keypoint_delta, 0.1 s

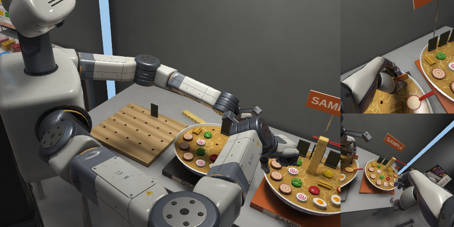R 308 577 614, 18 98 11, 85 -21 49, 35, tips 15 22 125, 24 72 125, 7 71 125, -10 40 66, -22 39 60. L 322 725 928, 25 96 -10, -51 4 -86, 16, tips 15 -32 124, 24 -62 125, 6 -62 126, -10 -40 65, -21 -38 58. Base. Camera 888, 2 56 83, 100 -3 0

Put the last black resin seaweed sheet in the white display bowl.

R500500500495501498503499503t500500500i500499500m500500500r500500500l500500500 L493472507500500505496500498t500500500i500499500m500500500r500500501l500500501 B500500500
